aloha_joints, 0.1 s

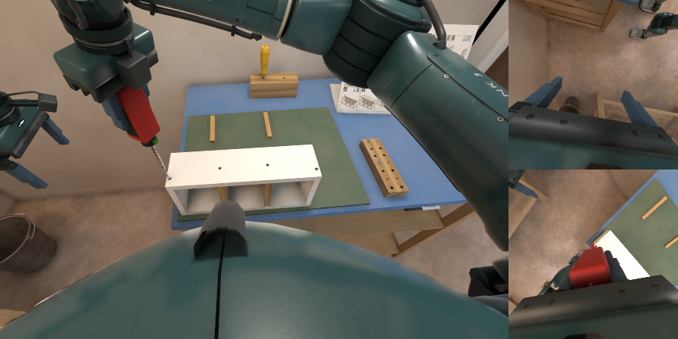R joints 94 -9 -76 76 -95 94 -154, 420 162 1152, 10 17 -98, 85 -52 -1, 42. L joints 84 70 -89 94 -92 84 -66, 457 402 1009, 1 -1 -100, -100 2 -1, 110. Torso joints 484. Base. Head -6 54. Camera 102 -8 1402, 59 -6 -81, -10 -99 0
[1.458, 1.216, -1.560, 1.649, -1.609, 1.466, -1.153, 1.00, 1.632, -0.153, -1.323, 1.318, -1.653, 1.633, -2.694, 0.38, 0.484, 0.000, 0.000, 0.000, -0.102, 0.942]

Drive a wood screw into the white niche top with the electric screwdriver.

[1.458, 1.217, -1.560, 1.650, -1.609, 1.466, -1.152, 1.00, 1.617, -0.149, -1.336, 1.327, -1.663, 1.620, -2.691, 0.29, 0.484, 0.000, 0.000, 0.000, -0.101, 0.941]
